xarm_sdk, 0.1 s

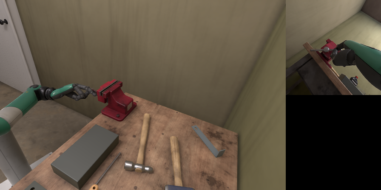R 135 362 925, 83 27 -49, 31 50 81, 0, tips 45 96 117, 36 116 154, 7 50 80. Camera 761 -14 1454, -48 68 -55, 78 62 8
arm.set_servo_cartesian([135.4, 361.9, 925.5, 121.3, 19.0, 119.5])
arm.set_gripper_position(0)
arm.move_thumb(44.6, 95.7, 116.8)
arm.move_index(36.2, 116.3, 154.3)
arm.move_middle(7.4, 49.7, 80.4)

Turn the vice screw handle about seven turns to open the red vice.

arm.set_servo_cartesian([128.2, 404.9, 932.0, 121.2, 18.2, 118.9])
arm.move_thumb(44.6, 95.7, 116.7)
arm.move_index(35.6, 133.7, 150.8)
